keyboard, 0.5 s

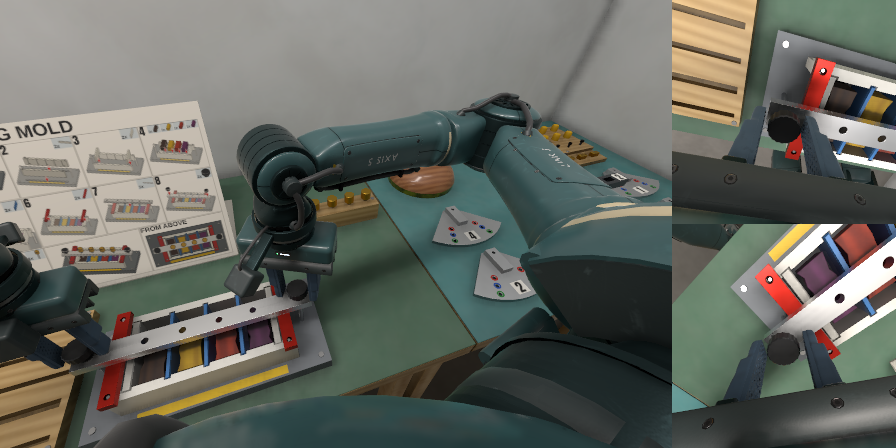R -57 360 239, 0 100 0, -99 0 14, 38. L -318 362 152, 0 100 0, 94 0 34, 37. Base. Camera 470, 0 69 72, 100 0 0

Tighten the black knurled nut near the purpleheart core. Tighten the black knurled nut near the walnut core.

R> s1 q60 L> q60
